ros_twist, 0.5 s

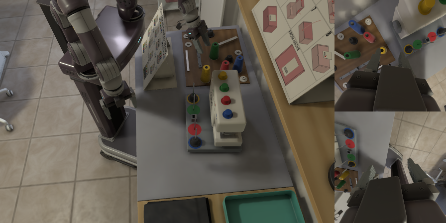R 275 -328 377, 0 0 -100, -64 -76 0, 94. L 431 197 274, 46 -13 -88, -27 -96 0, 52. Base. Camera 696 -778 1226, -25 49 -83, 92 39 -5

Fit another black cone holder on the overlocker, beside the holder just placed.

right_twist: {linear: {x: 0.000, y: 0.000, z: 0.000}, angular: {x: 0.00, y: 0.00, z: 0.00}}
right_gripper: {position: 0.094}
left_twist: {linear: {x: -0.017, y: 0.194, z: -0.041}, angular: {x: 0.08, y: 0.14, z: 0.70}}
left_gripper: {position: 0.052}
cmd_vel: {linear: {x: 0.000, y: 0.000}, angular: {z: 0.000}}
